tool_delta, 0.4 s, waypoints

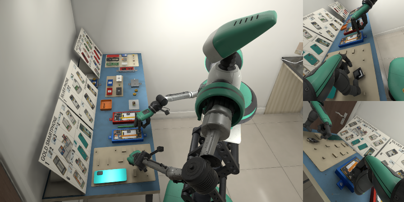R -50 1051 1062, -25 94 -25, -84 -33 -44, 0, tips 21 44 80, 18 48 125, 6 44 74, -10 40 66, -22 39 59. L -34 1060 817, 15 98 11, 52 2 -85, 27, tips 16 -18 107, 16 -76 107, 7 -44 74, -10 -40 66, -22 -39 59. Base. Camera 1941, 1 62 79, 100 -2 0

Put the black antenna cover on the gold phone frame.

R500500500t500500500i500499500m500500500r500500500l500500500 L500500503500500500500t500500500i500500500m500500500r500499499l500500500 B500500500
